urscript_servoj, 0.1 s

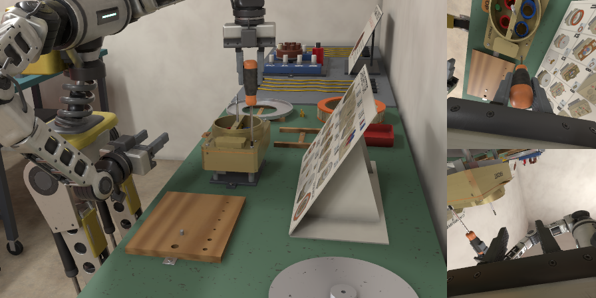R joints 62 75 -126 113 -150 -60 8, 267 -158 151, 25 96 15, -97 25 -1, 48. L joints 107 -7 -102 58 -68 87 -19, 481 -84 273, 0 -1 -100, 99 14 0, 30. Torso joints 472. Base. Camera 693 -1163 529, -24 90 -36, 97 24 -4
servoj([1.0796, 1.3071, -2.2026, 1.9716, -2.6199, -1.0501, 0.1448]) # right
rq_move(143) # right
servoj([1.8647, -0.1280, -1.7766, 1.0038, -1.1946, 1.5198, -0.3325]) # left
rq_move(185) # left
set_torso([0.472])
set_base([0.000, 0.000, 0.0000])

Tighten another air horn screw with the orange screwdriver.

servoj([1.0802, 1.3067, -2.2025, 1.9713, -2.6193, -1.0497, 0.1470]) # right
servoj([1.8385, -0.1263, -1.7486, 0.9963, -1.2265, 1.5418, -0.6943]) # left
rq_move(223) # left
set_base([0.000, 0.000, 0.0001])
